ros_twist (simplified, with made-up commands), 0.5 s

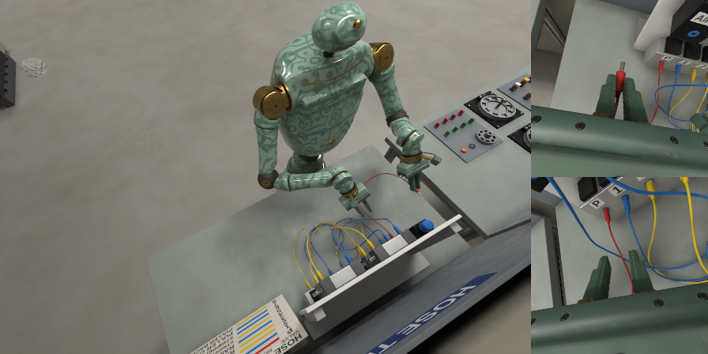R 472 -38 142, 61 35 -71, 1 -90 -43, 26. L 498 155 225, 61 0 -79, 0 -100 0, 12. Base. Camera 655 -534 1132, -47 18 -86, 46 89 -6

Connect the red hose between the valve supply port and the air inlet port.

right_twist: {linear: {x: -0.096, y: -0.149, z: 0.134}, angular: {x: 0.00, y: 0.00, z: 0.00}}
right_gripper: {position: 0.026}
left_twist: {linear: {x: 0.053, y: -0.123, z: -0.024}, angular: {x: 0.00, y: 0.00, z: 0.00}}
left_gripper: {position: 0.000}
cmd_vel: {linear: {x: 0.000, y: 0.000}, angular: {z: 0.000}}
